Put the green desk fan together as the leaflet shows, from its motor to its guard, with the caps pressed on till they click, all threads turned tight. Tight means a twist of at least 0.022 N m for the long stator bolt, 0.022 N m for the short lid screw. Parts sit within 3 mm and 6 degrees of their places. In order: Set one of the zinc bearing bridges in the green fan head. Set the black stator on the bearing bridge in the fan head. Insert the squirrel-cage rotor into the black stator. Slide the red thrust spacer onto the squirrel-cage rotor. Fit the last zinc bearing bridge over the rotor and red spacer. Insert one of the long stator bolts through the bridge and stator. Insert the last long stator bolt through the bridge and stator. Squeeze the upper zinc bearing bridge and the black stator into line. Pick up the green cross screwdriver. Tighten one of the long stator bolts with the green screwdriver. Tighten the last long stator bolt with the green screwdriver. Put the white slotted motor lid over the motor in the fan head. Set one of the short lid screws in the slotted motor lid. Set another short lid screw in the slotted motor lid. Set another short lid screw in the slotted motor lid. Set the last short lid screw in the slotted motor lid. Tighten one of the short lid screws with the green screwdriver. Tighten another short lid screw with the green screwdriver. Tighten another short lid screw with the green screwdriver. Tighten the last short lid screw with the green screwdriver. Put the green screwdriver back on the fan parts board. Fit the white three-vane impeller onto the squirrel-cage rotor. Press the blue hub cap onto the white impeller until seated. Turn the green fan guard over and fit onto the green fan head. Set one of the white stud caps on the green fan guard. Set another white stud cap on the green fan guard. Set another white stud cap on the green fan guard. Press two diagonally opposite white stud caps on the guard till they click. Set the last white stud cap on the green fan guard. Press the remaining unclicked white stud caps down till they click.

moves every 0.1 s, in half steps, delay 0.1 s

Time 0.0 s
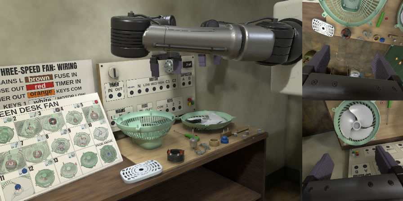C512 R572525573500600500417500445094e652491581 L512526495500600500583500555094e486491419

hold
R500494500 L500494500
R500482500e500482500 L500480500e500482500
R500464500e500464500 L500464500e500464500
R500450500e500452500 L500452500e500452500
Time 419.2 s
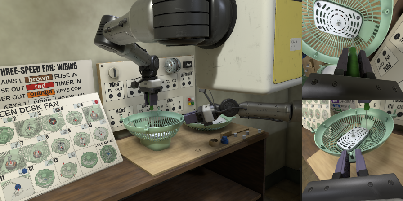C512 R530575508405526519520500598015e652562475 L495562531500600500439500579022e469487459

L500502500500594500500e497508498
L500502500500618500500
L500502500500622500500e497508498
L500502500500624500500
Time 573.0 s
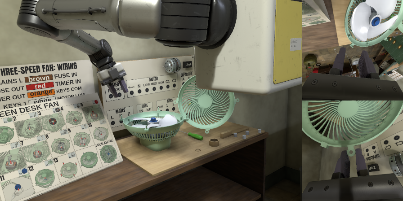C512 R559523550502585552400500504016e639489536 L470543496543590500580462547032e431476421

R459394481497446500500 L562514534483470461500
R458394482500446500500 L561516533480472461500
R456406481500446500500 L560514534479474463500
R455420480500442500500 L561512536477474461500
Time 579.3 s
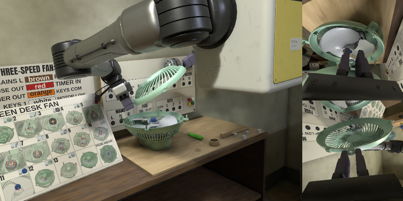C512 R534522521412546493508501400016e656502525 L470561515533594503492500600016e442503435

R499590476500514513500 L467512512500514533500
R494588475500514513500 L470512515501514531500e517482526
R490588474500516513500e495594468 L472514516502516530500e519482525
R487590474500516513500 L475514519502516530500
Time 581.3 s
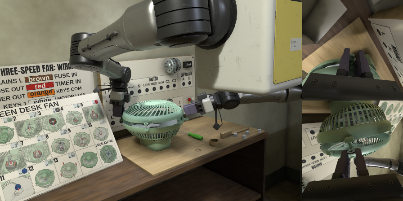C512 R530565508406528519481500402016e655546500 L457570522485599503520500598016e451499444

R500502500 L501502498
R499504502 L502504501
R499506502 L502506501
R498506499 L500506500
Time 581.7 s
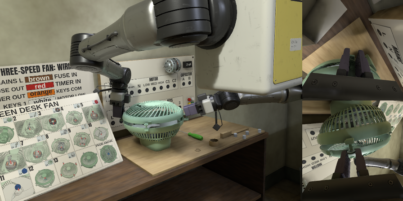C512 R530566508406528518481501402016e655546499 L458571522485599503519499598016e451500444

L500504500
hold
R499500502
hold
hold
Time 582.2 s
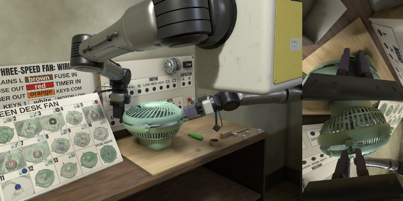C512 R530567508406528518481500402016e655547499 L458572522485599503519500598016e451500444

R499504502 L500502500
R499506502 L500506500
R497510500 L500510500
R497510500 L500510500
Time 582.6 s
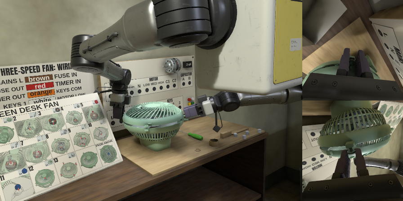C512 R530568508406528518481500402016e655547499 L458573522485599503519500598016e451501445

hold
R500504500 L503508500
hold
hold
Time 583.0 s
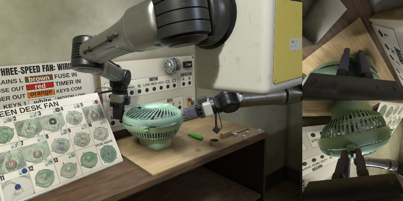C512 R530569508406527518481500402016e655548498 L457573523485599503520500598016e451501445

hold
L503504500
R499502502500500500512 L501504498500498500512
hold
L500504500
hold
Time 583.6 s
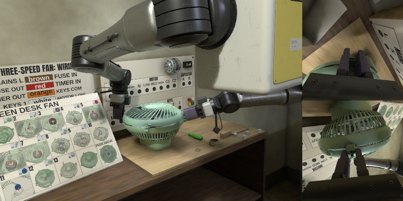C512 R530569508406527518481500402026e655548498 L458573522485599503519500598016e451501445

hold
hold
hold
hold
hold
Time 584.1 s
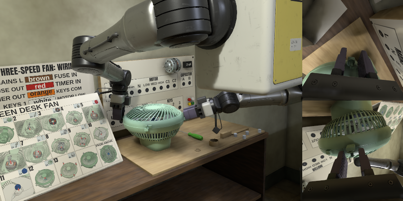C512 R530569508406527518481500402028e654548498 L458573522485599503519500598028e452502445

hold
R506498499 L500496500
R527490495 L500474500
R549480490 L500452500e490466500
R551474490 L501434498
R539474493 L500432500
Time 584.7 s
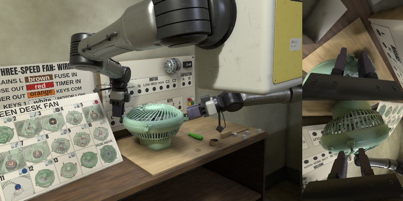C512 R536566507406527518481500402028e662543496 L458567522485599503519500598028e450496444

R519482495 L500454500
R507492498
R503498500
hold
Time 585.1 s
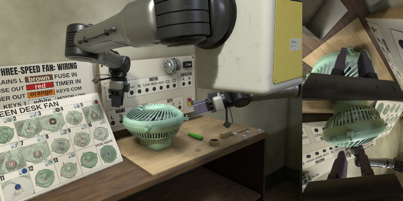C512 R540563506406527518481500402028e665540496 L458559522485599503519500598028e449493443

hold
hold
R518512506522490482500 L497474488497516498500
R537526514544482464500 L494446475494534498500
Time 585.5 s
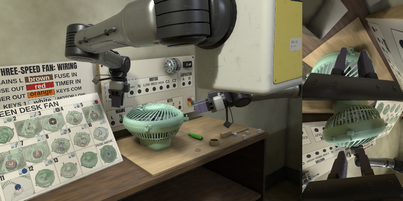C512 R541564506406530518484506402028e665537498 L458558521486599503523501597028e448492443

R548530523554474454500 L489422466492548497500
R548532520554470451500 L489416459492556494500
R549532518553466453500 L487426452492558494500
R549532518550462453500 L488444450492560494500
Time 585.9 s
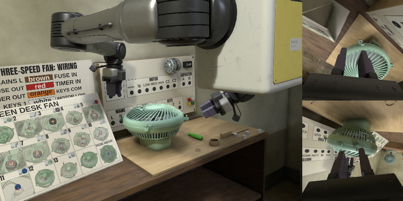C512 R551570511417554516512545412028e666518511 L455541513490599502557504582028e439483434

R552530518547458453500 L490468451492568494500e469472455
R552530518544454454500 L490482451493576492500e471480456
R550530517540450455500 L488492450493582492500e472494458
R548530517538448456500 L487498446493580492500e470504448
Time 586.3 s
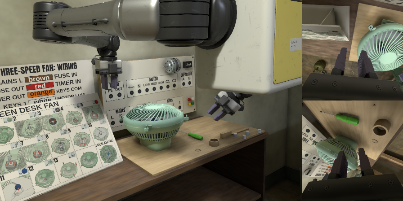C512 R562577515434574513555559440028e666507516 L453536503496600502591503541028e433479424

R550530517535444456500 L485500435495564493500e468504441
R550528517530442455500 L483500428497542495500e467500433
R550528517526438457500 L482502435500522497500e471498436
R550530517524436457500 L487502452
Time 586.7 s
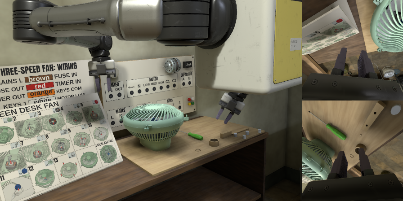C512 R573583518456589508588545483028e666504518 L450537489500600500600500508028e426480411

R552528518519434459500 L494498472
R552526518514434460500 L497500488
R552526518510432462500
R549526518507432462500
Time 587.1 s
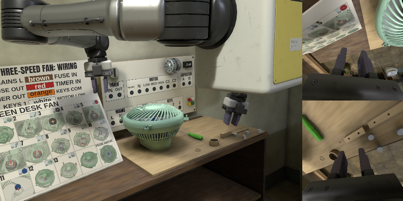C512 R584589522480598503593518531028e664503519 L449537485500600501600500508028e425480407

R544522515503440467500
R536516513500452474500
R522510507497470485500
R510506503499486492500
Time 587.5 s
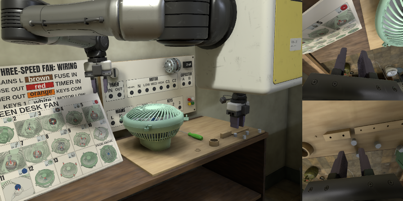C512 R591592525499600500579501562028e662504521 L449537485500600500600500508028e425480408

hold
hold
hold
R499522502
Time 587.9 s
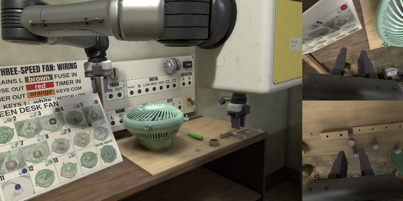C512 R592593525500600500578500563028e662505521 L449537485500600500600500508028e425480408

R499544502
R499552502
R500544500
R500526500
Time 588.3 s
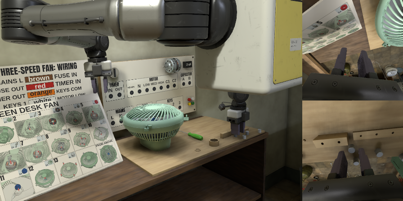C512 R591602525500600500578500563028e659509521 L449537485500600500600500508028e425480408

R500510500
hold
R502500501500500500494
hold
hold
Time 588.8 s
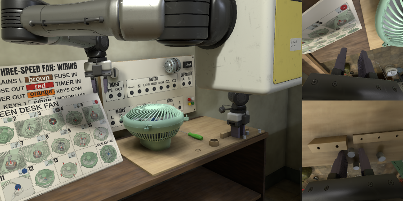C512 R592603525500600500578500563028e658510522 L449537485500600500600500508028e425480408

hold
R500500500500500500494
hold
R500500500500500500494
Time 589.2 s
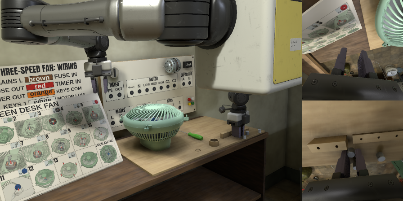C512 R592603525500600500578500563016e658510522 L449537485500600500600500508028e425480408

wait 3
R500500500500500500495
hold
hold
R500468500500508500500
R500432500500516500500
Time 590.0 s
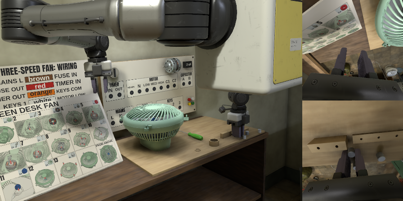C512 R591601525500600500579500561014e659509521 L449537485500600500600500508028e425480408

R500406500500526500500
R500396500500536500500
R500390500500540500500
R497390500498542499500
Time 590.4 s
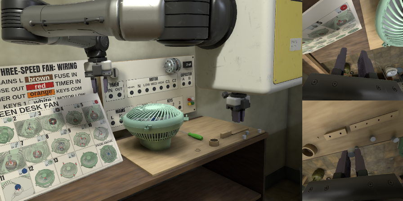C512 R591580525500600501591500541014e666499519 L449537485500600500600500508028e425480408

R483394499497546500500
R463400499500550500500
R433424498500554500500
R409450499500556500500e429530551
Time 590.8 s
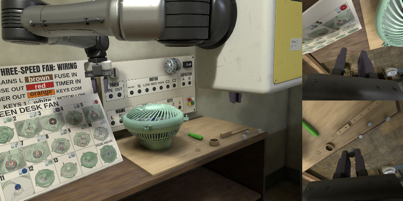C512 R585560525500600501600500507014e664496521 L449537485500600500600500508028e425480408

R392474498500552500500e403538561
R387490497500548500500
R387500497500546500500
R387500497500546500500
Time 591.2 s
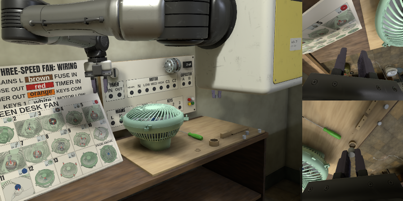C512 R562557524500600500596500471014e643505532 L449537485500600500600500508028e425480408

R387500497500546500500
R389500499499546502500
R390500497500546503500
R390500497502546501500
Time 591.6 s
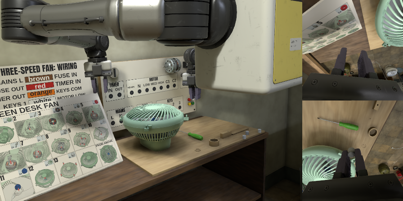C512 R538556524500600500581500441014e619512537 L449537485500600500600500508028e425480408

R387500497500546500500
R387500497500546500500
R389500499502546501500
R390500497502544501500
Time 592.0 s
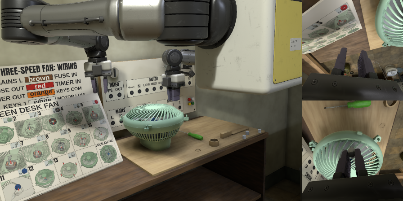C512 R515556523500600500557500418014e595516536 L449537485500600500600500508028e425480408

R390500497500544500500
R389500499500546500500
R389500499502546501500e395492468
R389500499502546501500
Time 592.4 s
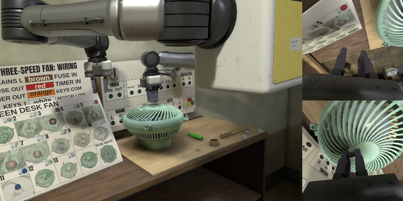C512 R491557523501600500527499404014e572517531 L449537485500600500600500508028e425480408

R389498499502544501500
R389500499502546501500
R389502499502546501500
R396510499502544501500
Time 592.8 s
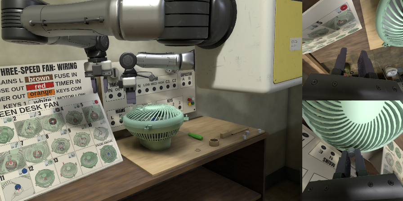C512 R468556522501600500494500400014e549513519 L449537485500600500600500508028e425480408

R432528499502528501500
R469542501502512501500
R495538503
R500520503
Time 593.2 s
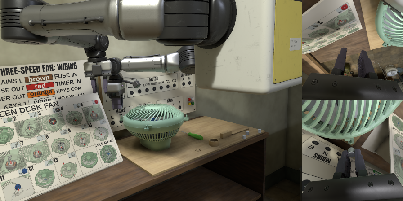C512 R459563522501600500481500402014e539513509 L449537485500600500600500508028e425480408

hold
R500502503
hold
hold
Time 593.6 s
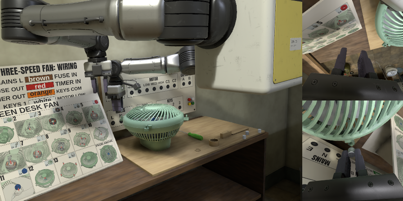C512 R459564522500600500481500402014e539513509 L449537485500600500600500508028e425480408

hold
hold
R498512499500496500500
R498524499500492500500
R500522497
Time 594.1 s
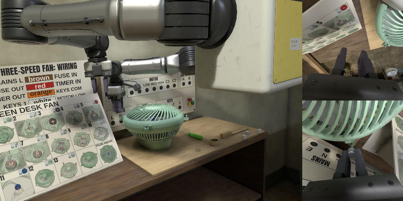C512 R458566522500600500484500401014e539514508 L449537485500600500600500508028e425480408

R500510500
R499502502
hold
hold
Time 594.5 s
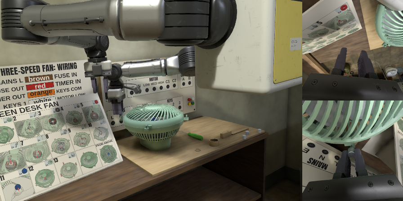C512 R458568522500600500485500401014e538515508 L449537485500600500600500508028e425480408

hold
R503498500
R503500500500498500500
hold
hold
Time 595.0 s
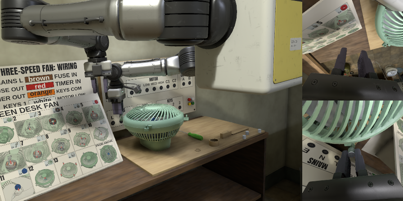C512 R459568522500600500486500401014e539515508 L449537485500600500600500508028e425480408

hold
R500504500
R500510500
hold
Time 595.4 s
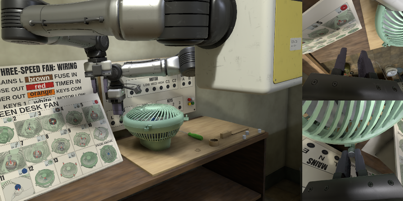C512 R459569522500600500486500401014e539515508 L449537485500600500600500508028e425480408

hold
hold
hold
R503508500
R503514500
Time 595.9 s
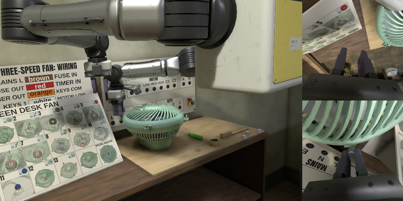C512 R458569522500600500486500401014e539516508 L449537485500600500600500508028e425480408

R503512500
R501506498500500500510
R501502498500500500507
hold
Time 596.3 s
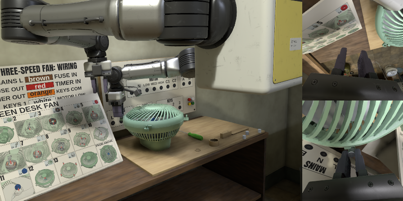C512 R459571522500600500486500401014e539516507 L449537485500600500600500508028e425480408

hold
hold
hold
R499500502
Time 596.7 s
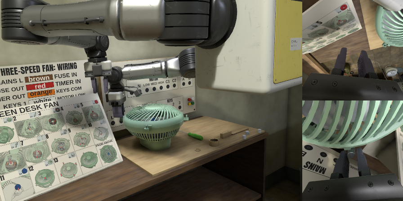C512 R459571522500600500486500401021e539516507 L449537485500600500600500508028e425480408

hold
R500500500
hold
R500498500
R500488500
R500476500500500500506
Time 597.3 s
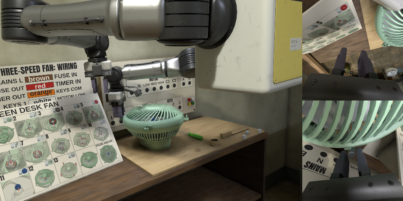C512 R459571522500600500486500401021e539516507 L449537485500600500600500508028e425480408

R502466501
R502462501
R500472500
R498488499
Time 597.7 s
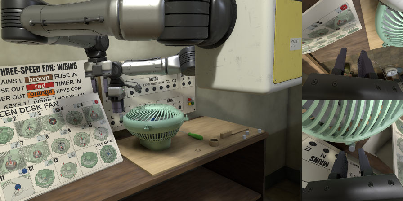C512 R459563522500600500486500401027e540514510 L449537485500600500600500508028e425480408

R498498499
hold
hold
R531492499500490500500e538504535
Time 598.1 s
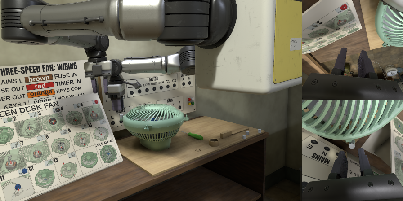C512 R459563522500600500486500401027e539513509 L449537485500600500600500508028e425480408

R567482497500478500500
R597476500500470500500
R606474498500466500500
R611474496498464499500
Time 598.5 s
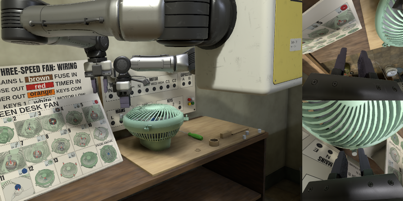C512 R473559521499600501502501400027e557516523 L449537485500600501600500508028e425480408

R611474496498462499500
R613476495498460499500
R615480497498456499500
R615484497498442499500e607486536
